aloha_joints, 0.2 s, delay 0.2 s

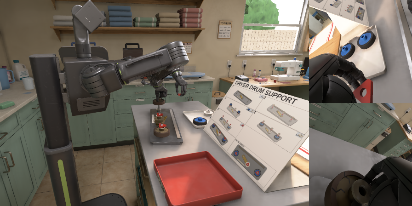R joints 110 18 -117 111 -117 44 -110, 474 57 88, 0 0 -100, 77 64 0, 9, tips 14 24 90, 15 55 91, 5 37 54, -8 33 50, -18 33 45. L joints 91 20 -94 52 124 -67 -60, 633 66 111, 0 0 -100, -10 99 0, 29, tips 13 -18 104, 20 -60 105, 5 -60 105, -9 -36 47, -18 -35 43. Torso joints 715. Base. Camera -36 -900 434, 42 85 -31, 90 -45 -1
[1.592, 0.355, -1.641, 0.904, 2.172, -1.166, -1.048, 0.36, 0.013, -0.018, 0.104, 0.020, -0.060, 0.105, 0.005, -0.060, 0.105, -0.009, -0.036, 0.047, -0.018, -0.035, 0.043, 1.922, 0.306, -2.043, 1.937, -2.046, 0.769, -1.917, 0.12, 0.014, 0.024, 0.090, 0.015, 0.055, 0.091, 0.005, 0.037, 0.054, -0.008, 0.033, 0.050, -0.018, 0.033, 0.045, 0.715, 0.000, 0.000, 0.000]

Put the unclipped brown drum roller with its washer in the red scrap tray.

[1.591, 0.355, -1.641, 0.903, 2.172, -1.166, -1.048, 0.18, 0.015, -0.028, 0.102, 0.019, -0.054, 0.104, 0.005, -0.056, 0.103, -0.009, -0.035, 0.047, -0.018, -0.035, 0.043, 2.049, 0.625, -2.101, 2.170, -2.012, 0.784, -1.995, 0.00, 0.015, 0.031, 0.088, 0.016, 0.048, 0.088, 0.005, 0.038, 0.053, -0.008, 0.034, 0.048, -0.018, 0.034, 0.043, 0.716, 0.000, 0.000, 0.000]
